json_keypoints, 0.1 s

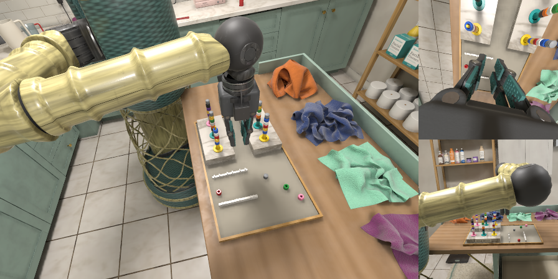R 617 120 983, 0 0 -100, 35 94 0, 21. Camera 932 -66 1383, -63 21 -75, 43 90 -11
{"arm": {"points": [616.9, 120.3, 1103.0, 609.5, 100.7, 983.0, 624.0, 139.4, 982.9]}}

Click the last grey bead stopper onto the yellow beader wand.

{"arm": {"points": [653.3, 140.9, 1070.8, 646.5, 121.5, 950.7, 661.1, 160.2, 950.8]}}
